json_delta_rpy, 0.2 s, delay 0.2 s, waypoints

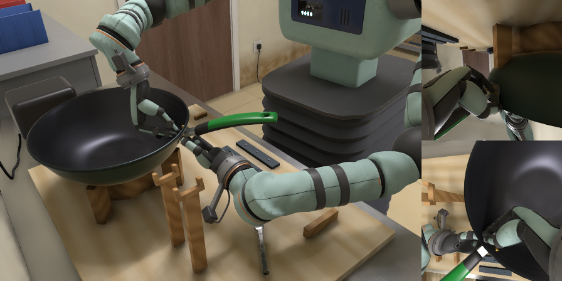R 507 -32 1018, -42 78 -46, 44 -27 -86, 0, tips 12 35 104, 18 40 105, 3 38 104. L 495 -22 1008, 35 -77 53, 64 61 47, 0, tips 15 -29 90, 16 -48 91, 5 -36 62. Base. Camera 831 484 1397, -52 -65 -56, -75 66 -7

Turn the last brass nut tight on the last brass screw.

{"right": {"position": {"x": -0.6, "y": 1.5, "z": -0.9}, "rotation": {"roll": -0.1, "pitch": -0.1, "yaw": 0.0}, "thumb": {"thumb_x": 1.8, "thumb_y": 5.1, "thumb_z": -1.5}, "index": {"index_x": -0.9, "index_y": -2.7, "index_z": -1.0}, "middle": {"middle_x": 0.2, "middle_y": 0.7, "middle_z": 0.3}}, "left": {"position": {"x": 0.2, "y": -2.8, "z": 0.0}, "rotation": {"roll": 3.7, "pitch": -12.3, "yaw": 4.7}, "thumb": {"thumb_x": -0.1, "thumb_y": 0.4, "thumb_z": -0.6}, "index": {"index_x": -0.1, "index_y": 3.9, "index_z": 0.0}, "middle": {"middle_x": -0.1, "middle_y": -0.2, "middle_z": 0.0}}}
